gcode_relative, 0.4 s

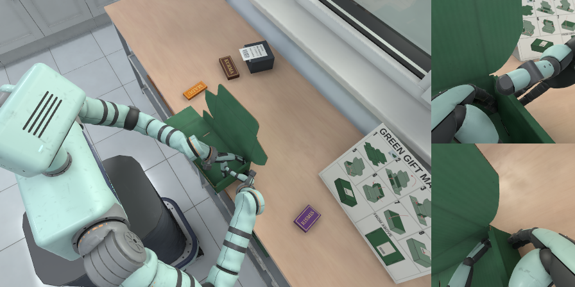R 467 -112 77, -6 95 -30, 62 -20 -76, 81, tips 13 -20 98, 18 99 98, 3 100 99. L 465 -110 34, 1 -63 -77, -100 -2 0, 75, tips 9 -1 105, 10 -91 101, 1 -87 105. Base. Camera 219 -424 1021, 23 42 -88, 84 -54 -4

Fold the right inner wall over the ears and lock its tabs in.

T1 G91 G1 X-8.3 Y-5.9 Z-7.8 A-7.5 B-7.1 C10.0 S80.6
T1 M100 (thumb) 0.0 -1.0 -0.6
T1 M100 (index) 0.5 1.8 -0.8
T1 M100 (middle) 0.1 1.0 -0.3
T2 G91 G1 X-3.1 Y2.4 Z-1.1 A0.0 B0.0 C0.0 S80.6
T2 M100 (thumb) 0.7 11.7 -4.4
T2 M100 (index) 0.3 -6.4 -2.6
T2 M100 (middle) -0.2 -4.5 -1.1
